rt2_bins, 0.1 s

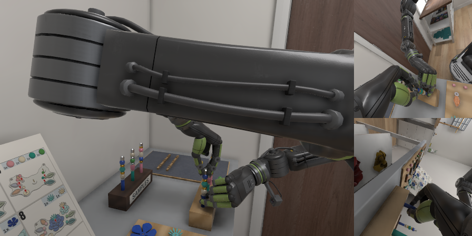R 428 279 70, 46 81 -37, -87 50 1, 0, tips 15 37 124, 16 57 125, 7 45 63, -10 43 56, -22 42 51. L 430 283 154, -1 2 -100, -23 97 2, 3, tips 16 -36 124, 24 -54 125, 6 -54 125, -10 -43 56, -22 -42 51. Base. Camera -65 479 404, 95 -22 -21, -22 -97 3

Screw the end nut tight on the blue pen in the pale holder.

0 128 128 128 128 128 128 255 128 128 128 128 128 128 128 128 128 128 128 128 128 128 128 129 128 128 128 128 87 255 128 128 128 128 128 128 128 128 128 128 128 128 128 128 128 128 128 128
